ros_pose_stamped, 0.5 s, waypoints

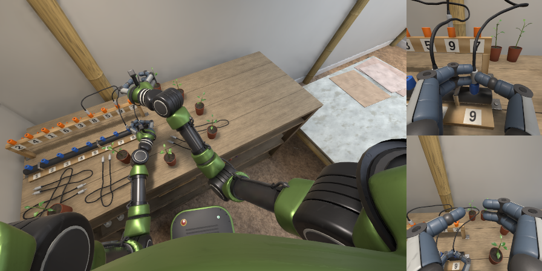R 635 185 1198, 94 28 -17, 30 -95 10, 28, tips 0 -23 130, 12 22 130, -12 21 131. L 627 266 940, 91 41 -6, 41 -91 -10, 2, tips 0 9 126, 12 -10 131, -12 -10 131. Base. Camera 100 -8 1607, 51 -7 -86, -13 -99 0
right_pose: {position: {x: 0.6352, y: 0.1850, z: 1.1981}, orientation: {x: -0.752, y: -0.150, z: -0.640, w: 0.059}}
right_gripper: {position: 0.0277}
right_thumb: {thumb_x: 0.0000, thumb_y: -0.0231, thumb_z: 0.1295}
right_index: {index_x: 0.0115, index_y: 0.0219, index_z: 0.1303}
right_middle: {middle_x: -0.0115, middle_y: 0.0214, middle_z: 0.1306}
left_pose: {position: {x: 0.6274, y: 0.2659, z: 0.9399}, orientation: {x: -0.720, y: -0.120, z: -0.660, w: 0.178}}
left_gripper: {position: 0.0022}
left_thumb: {thumb_x: 0.0000, thumb_y: 0.0092, thumb_z: 0.1261}
left_index: {index_x: 0.0115, index_y: -0.0103, index_z: 0.1308}
left_middle: {middle_x: -0.0115, middle_y: -0.0099, middle_z: 0.1308}
base: {forward: 0.0000, left: 0.0000, turn_left: 0.000}

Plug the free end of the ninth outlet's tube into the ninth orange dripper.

right_pose: {position: {x: 0.6345, y: 0.1853, z: 1.1983}, orientation: {x: -0.751, y: -0.150, z: -0.640, w: 0.059}}
right_gripper: {position: 0.0225}
right_thumb: {thumb_x: 0.0000, thumb_y: -0.0191, thumb_z: 0.1295}
right_index: {index_x: 0.0115, index_y: 0.0179, index_z: 0.1303}
right_middle: {middle_x: -0.0115, middle_y: 0.0184, middle_z: 0.1306}
left_pose: {position: {x: 0.6274, y: 0.2664, z: 0.9424}, orientation: {x: -0.717, y: -0.120, z: -0.663, w: 0.178}}
left_gripper: {position: 0.0000}
left_thumb: {thumb_x: 0.0000, thumb_y: -0.0047, thumb_z: 0.1168}
left_index: {index_x: 0.0115, index_y: 0.0047, index_z: 0.1208}
left_middle: {middle_x: -0.0115, middle_y: 0.0052, middle_z: 0.1208}
base: {forward: -0.0001, left: 0.0001, turn_left: 0.000}
